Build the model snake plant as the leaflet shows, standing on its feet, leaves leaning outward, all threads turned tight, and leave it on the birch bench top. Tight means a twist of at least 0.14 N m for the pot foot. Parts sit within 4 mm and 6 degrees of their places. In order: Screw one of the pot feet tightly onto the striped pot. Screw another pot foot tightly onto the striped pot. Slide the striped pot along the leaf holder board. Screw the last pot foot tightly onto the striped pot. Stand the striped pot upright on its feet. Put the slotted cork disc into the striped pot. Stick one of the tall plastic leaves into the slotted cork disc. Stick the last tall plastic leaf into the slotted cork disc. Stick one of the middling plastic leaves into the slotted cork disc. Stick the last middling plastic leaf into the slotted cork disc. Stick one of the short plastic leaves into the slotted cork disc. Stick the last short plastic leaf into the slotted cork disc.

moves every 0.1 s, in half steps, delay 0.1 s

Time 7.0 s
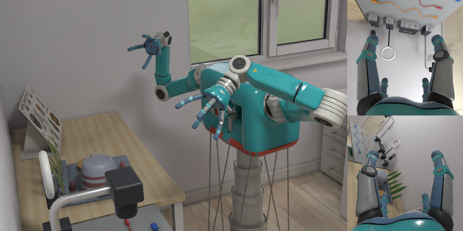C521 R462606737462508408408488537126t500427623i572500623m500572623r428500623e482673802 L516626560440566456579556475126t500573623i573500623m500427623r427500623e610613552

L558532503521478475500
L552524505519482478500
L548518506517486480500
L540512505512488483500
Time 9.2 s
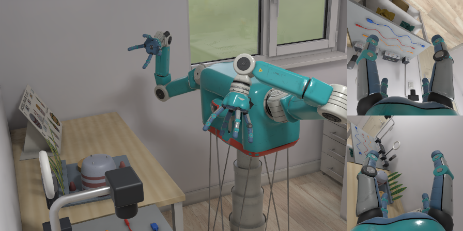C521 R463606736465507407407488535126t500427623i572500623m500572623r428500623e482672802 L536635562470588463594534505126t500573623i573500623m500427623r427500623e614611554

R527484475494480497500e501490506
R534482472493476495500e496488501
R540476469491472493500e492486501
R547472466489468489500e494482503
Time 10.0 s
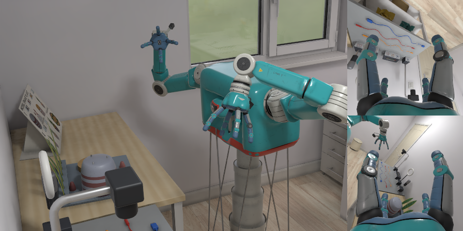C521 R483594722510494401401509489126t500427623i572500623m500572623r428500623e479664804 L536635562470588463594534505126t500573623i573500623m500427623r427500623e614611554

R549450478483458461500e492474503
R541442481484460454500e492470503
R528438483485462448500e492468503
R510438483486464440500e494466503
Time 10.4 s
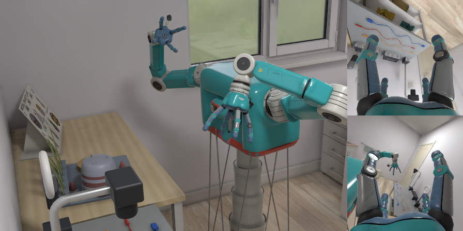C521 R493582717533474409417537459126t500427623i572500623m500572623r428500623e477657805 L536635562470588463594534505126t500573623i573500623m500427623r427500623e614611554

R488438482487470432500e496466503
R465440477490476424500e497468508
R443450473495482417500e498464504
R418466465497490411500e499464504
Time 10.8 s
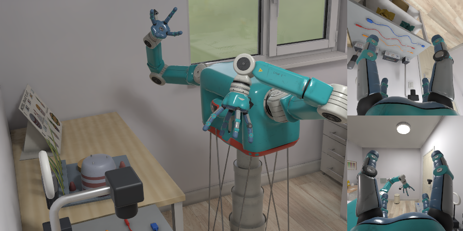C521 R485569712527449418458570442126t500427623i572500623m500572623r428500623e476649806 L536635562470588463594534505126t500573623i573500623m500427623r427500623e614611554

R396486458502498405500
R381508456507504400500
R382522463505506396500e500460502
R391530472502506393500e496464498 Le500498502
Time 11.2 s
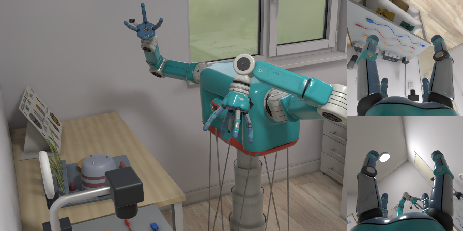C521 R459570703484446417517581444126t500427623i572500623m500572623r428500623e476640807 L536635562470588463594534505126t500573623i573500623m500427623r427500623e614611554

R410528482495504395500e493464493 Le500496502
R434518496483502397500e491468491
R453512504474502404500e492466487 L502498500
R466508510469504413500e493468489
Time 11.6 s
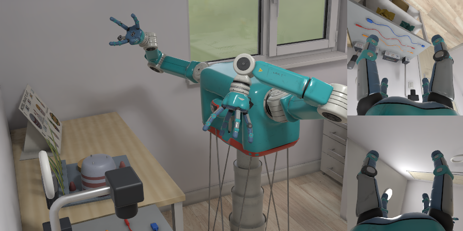C521 R442576702447465423566540436126t500427623i572500623m500572623r428500623e475633804 L536635562470588463594534505126t500573623i573500623m500427623r427500623e614611554

R474508513466506419500e492470487
R480514516466510421500e491472489
R486522516466512423500e494470487
R496532514468514423500e496466487
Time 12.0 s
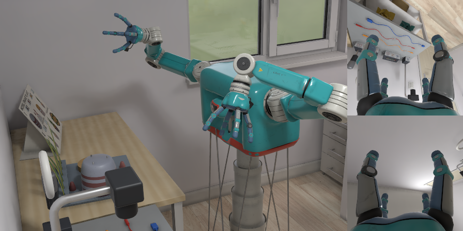C521 R436581705426484435567479429126t500427623i572500623m500572623r428500623e473626802 L536635562471588463594534505126t500573623i573500623m500427623r427500623e614611554

R509546507475514424500e498462488
R526560499487512428500e498460486
R541568497498510435500e501462490
R549568498507506444500e505464493
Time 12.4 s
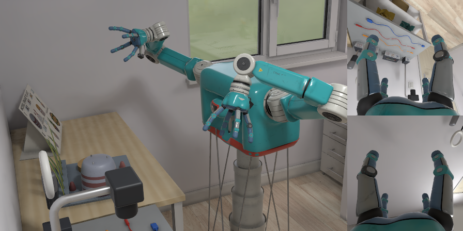C521 R441594706420519443537442428126t500427623i572500623m500572623r428500623e473618799 L536635562470588463594534505126t500573623i573500623m500427623r427500623e614611554

R550564502510506451500e507468495
R549560510514508457500e507472495
R546554516515510462500e507474495
R546546520515510464500e506476497
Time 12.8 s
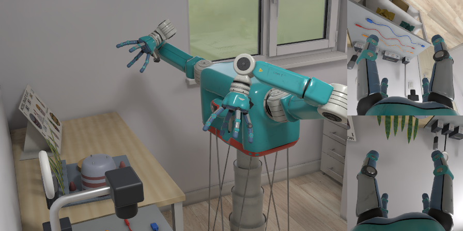C521 R452609708428550451512440421126t500427623i572500623m500572623r428500623e474612798 L536635562471588463594534505126t500573623i573500623m500427623r427500623e614611554

R544540522514510468500e507478495
R539534523513510474500e506482497
R535528523513510479500e506484497
R529522522512510481500e506486499
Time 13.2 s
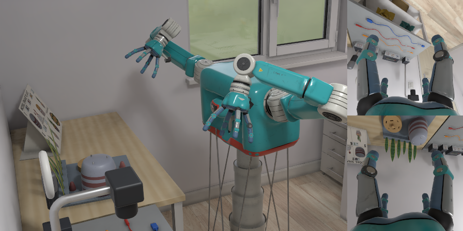C521 R461617713437568462493447415126t500427623i572500623m500572623r428500623e476607798 L536635562470588463594534505126t500573623i573500623m500427623r427500623e614611554

R526518519512508485500e504488499
R520512517509506489500e504492501
R515508512505504491500
R509504507503502494500
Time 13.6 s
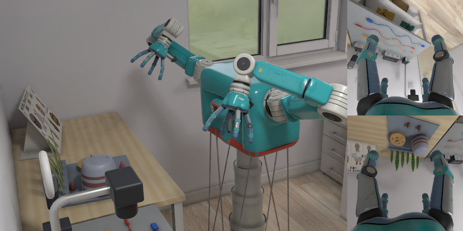C521 R465621717442576470484454413126t500427623i572500623m500572623r428500623e477606798 L536635562470588463594534505126t500573623i573500623m500427623r427500623e614611554

R505500505
hold
hold
hold
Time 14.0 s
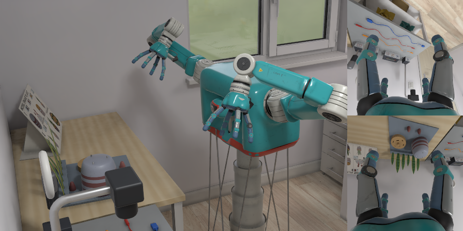C521 R466621718443576471484454413126t500427623i572500623m500572623r428500623e477606798 L536635562470588463594534505126t500573623i573500623m500427623r427500623e614611554

hold
hold
R502496500
R502494500
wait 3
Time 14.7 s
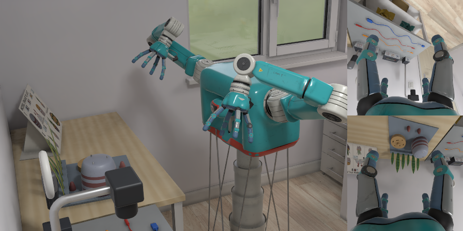C521 R466621718443576471484454413126t500427623i572500623m500572623r428500623e477605798 L536635562470588463594534505126t500573623i573500623m500427623r427500623e614611554

B500500498
B500500495
B499500488
B499500481
B499499476
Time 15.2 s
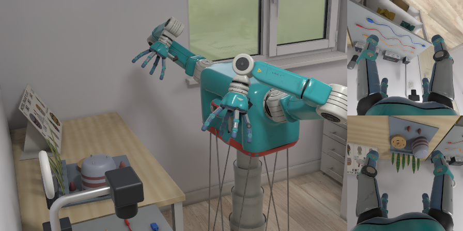C521 R467621719442577472482454413126t500427623i572500623m500572623r428500623e480605800 L533635563470588464594533503126t500573623i573500623m500427623r427500623e611611553

R502498502500502500500 L500498502 B499499471
B499498466
B498498460
B498497455
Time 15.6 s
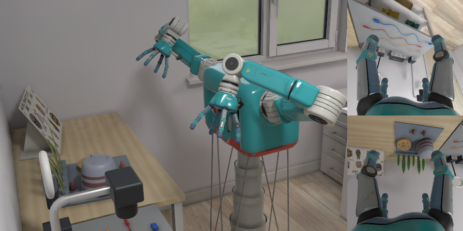C521 R470621728440577478474454415126t500427623i572500623m500572623r428500623e492605808 L523635566467588467594533495126t500573623i573500623m500427623r427500623e598611549

B498495451
B498494446
L498498500 B498493439
R502498502 B497492435
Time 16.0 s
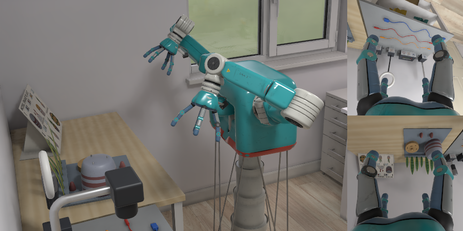C521 R478621741437577486462454420126t500427623i572500623m500572623r428500623e511605817 L506635574462588472592534481126t500573623i573500623m500427623r427500623e577611546

B497490432
B497489427
L500498502 B497487423
L500498502 B498486419
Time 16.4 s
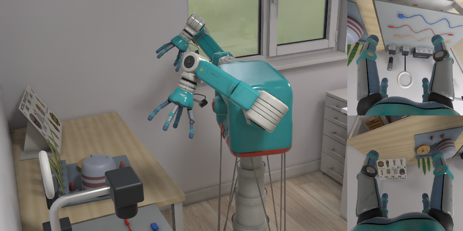C521 R491621757436577498447454428126t500427623i572500623m500572623r428500623e539605826 L487635587458588480587534464126t500573623i573500623m500427623r427500623e550611546

B499484415
B499482414
B499481412
B500479409
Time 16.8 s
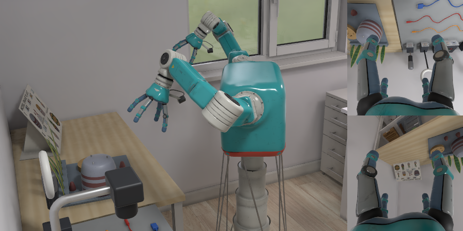C521 R510621773437577513432454442126t500427623i572500623m500572623r428500623e573605828 L466635608454588490577534445126t500573623i573500623m500427623r427500623e518611554

B501477411
R499498504 B500475415
L500498500 B499474418
B499471418
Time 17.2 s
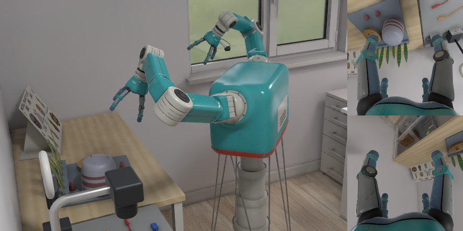C521 R534621786443577530419454463126t500427623i572500623m500572623r428500623e609605822 L448635639453588502559533427126t500573623i573500623m500427623r427500623e483611572

B498469418
B498468419
B497466418
B498463424
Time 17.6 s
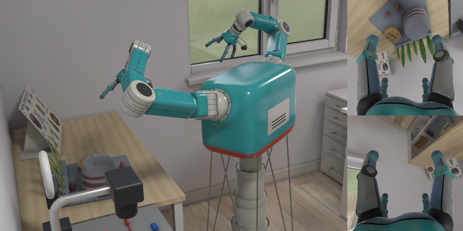C521 R559621791453577544412454485126t500427623i572500623m500572623r428500623e642605807 L439635672455588515538534414126t500573623i573500623m500427623r427500623e455611599

B497461429
B497460431
R500498498 B496458430
L502498498 B497456435
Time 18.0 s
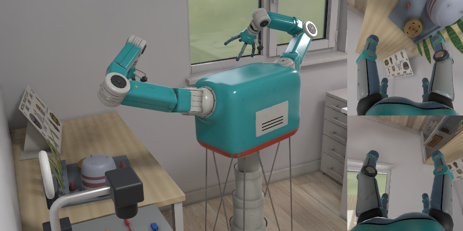C521 R583621791464576554411454506126t500427623i572500623m500572623r428500623e667605787 L437635703460588525517534407126t500573623i573500623m500427623r427500623e436611629

B497454443
B496452444
B496450451
B495448454
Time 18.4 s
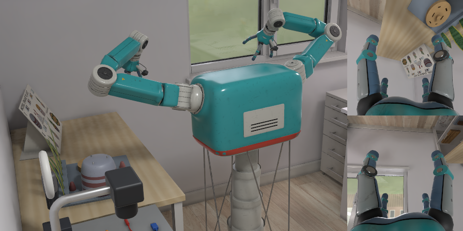C521 R602621787476577560414454523126t500427623i572500623m500572623r428500623e682605768 L442635730466588532498534406126t500573623i573500623m500427623r427500623e426611656

B494447455
B494445451
B495445441
B497443445
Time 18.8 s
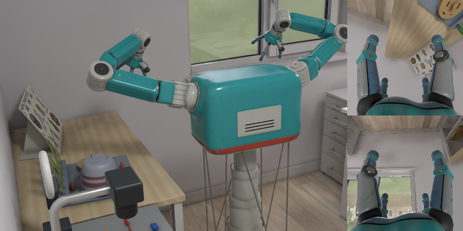C521 R612621782483577562417454533126t500427623i572500623m500572623r428500623e691605753 L446635744470588536487534407126t500573623i573500623m500427623r427500623e423611672

B500442457
B501442464
R498496498 B503441476
L501496496 B504440478
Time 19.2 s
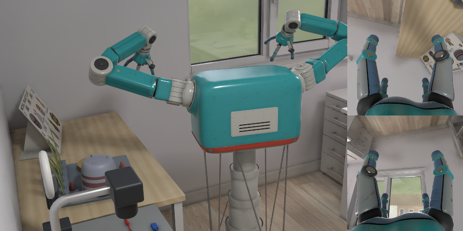C521 R622621777489577563421454542126t500427623i572500623m500572623r428500623e696605740 L453635756474588539477533409126t500573623i573500623m500427623r427500623e422611686

R502498500 L502498498 B505440487
B505439503
B509439507
R499496494 B519440501
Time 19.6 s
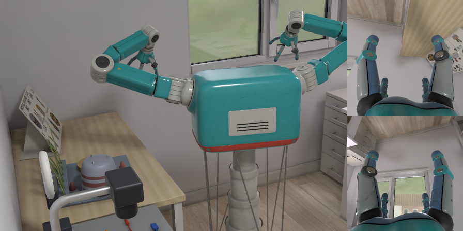C521 R626621775492577564423455546126t500427623i572500623m500572623r428500623e698605735 L456635762475588540473533410126t500573623i573500623m500427623r427500623e422611694

B535440510
B547442518
B555444522
R498496500 L498498498 B559445522
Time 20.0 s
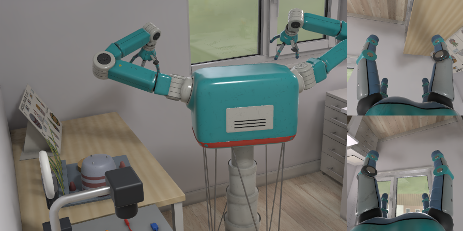C521 R628621788495577564425454548126t500427623i572500623m500572623r428500623e698605750 L458635781477588541470533411126t500573623i573500623m500427623r427500623e421611714

B557445522
R500498500 B550446522
L499498496 B540447522
B525447523
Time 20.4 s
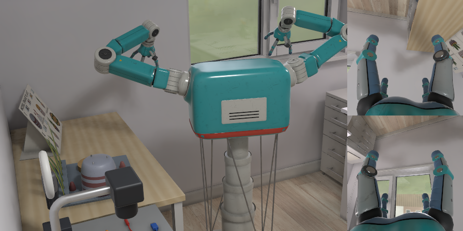C521 R626621809495577564425455549126t500427623i572500623m500572623r428500623e696605769 L456635802477588541470533411126t500573623i573500623m500427623r427500623e419611733

B513447525
B508447532
B507447536
L498500504 B508448536
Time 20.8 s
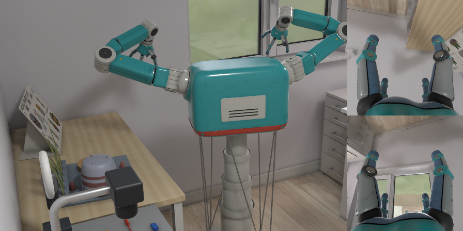C521 R622621814492576564423454545126t500427623i572500623m500572623r428500623e694605778 L453635799475588540474534410126t500573623i573500623m500427623r427500623e419611728

B509448545
R500498498500498500500 B511448564
L497496494 B511450570
B512452579
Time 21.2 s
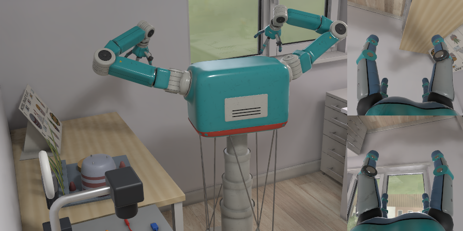C521 R615621821486576563419454537126t500427623i572500623m500572623r428500623e688605793 L447635791472588538482534408126t500573623i573500623m500427623r427500623e420611715

L498498500 B512452590
R500498500 B513454595
L501496496500498500500 B514457593
B515459597
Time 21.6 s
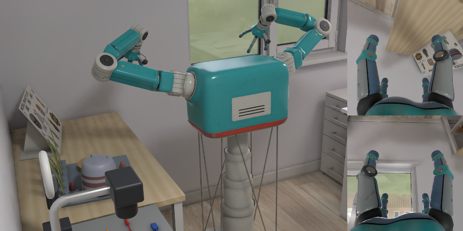C521 R595621831474576559413454521126t500427623i572500623m500572623r428500623e673605819 L437635769465588532500534406126t500573623i573500623m500427623r427500623e425611689

B515459609
L500498498 B513460613
R502496496 B512464610
B510466606
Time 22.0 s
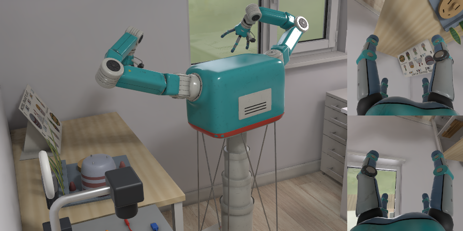C521 R571621840461577551411454501126t500427623i572500623m500572623r428500623e648605847 L430635744459588522522533408126t500573623i573500623m500427623r427500623e438611663

B508468606
B507470604
B505473594
B504476582
